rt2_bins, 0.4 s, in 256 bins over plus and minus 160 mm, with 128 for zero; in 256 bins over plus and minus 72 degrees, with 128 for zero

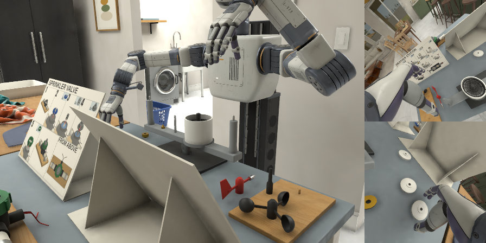R 552 -255 34, 0 0 -100, 94 35 0, 78, tips 15 0 125, 24 93 126, 6 94 125, -10 40 66, -21 39 60. L 502 291 347, 0 0 -100, -100 0 0, 96, tips 15 12 123, 21 -106 124, 4 -106 125, -13 -107 122, -28 -104 102. Camera 1124 820 417, -63 -72 -29, -74 67 -3

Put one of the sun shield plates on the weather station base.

0 128 128 117 129 129 127 49 128 128 128 128 128 128 128 128 128 128 128 128 128 128 128 128 128 128 128 128 128 0 128 128 128 128 128 128 128 128 128 128 128 128 128 128 128
